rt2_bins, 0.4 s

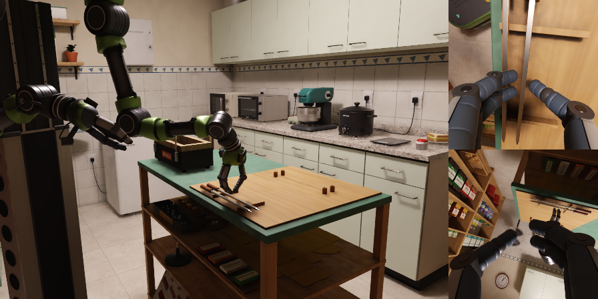R 440 -83 288, 53 59 -60, -84 41 -34, 15, tips 0 -17 145, 12 16 146, -12 16 147. L 528 321 56, -6 -10 -99, 47 88 -11, 14, tips 0 16 146, 12 -15 146, -12 -15 146. Base. Camera 1097 -708 440, -49 85 -20, 87 50 -2

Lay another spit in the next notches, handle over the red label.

0 128 128 128 128 128 128 223 128 128 128 128 128 128 128 128 128 128 128 118 128 128 128 228 128 128 128 128 128 128 128 128 128 128 128 128
